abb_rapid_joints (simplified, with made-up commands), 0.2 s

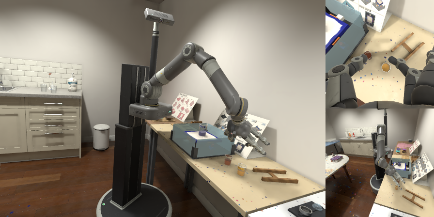R joints 8 44 -10 89 30 78 -61, 674 20 178, 9 63 -77, 99 -13 1, 59, tips 0 -47 176, 30 123 158, 0 35 177, -30 123 158. Torso joints 811. Base. Camera 797 -1028 516, -51 83 -20, 84 54 10
MoveAbsJ [7.7,44.0,-9.9,89.3,30.5,77.7,-60.8], v10, fine, tool0;
g_MoveTo 58.9;
Set_thumb [0.0,-47.0,175.7];
Set_index [30.3,122.8,158.2];
Set_middle [0.0,35.2,177.1];
Set_ring [-30.3,122.6,158.5];
Set_torso [811.1];
Set_base [0.0,0.0,0.0];

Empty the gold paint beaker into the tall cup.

MoveAbsJ [11.4,50.4,-7.8,82.6,30.6,81.1,-64.8], v200, fine, tool0;
Set_thumb [0.0,-42.0,175.7];
Set_index [30.3,124.6,156.1];
Set_middle [0.0,39.5,177.3];
Set_ring [-30.3,124.6,156.1];
Set_base [0.2,0.0,0.0];
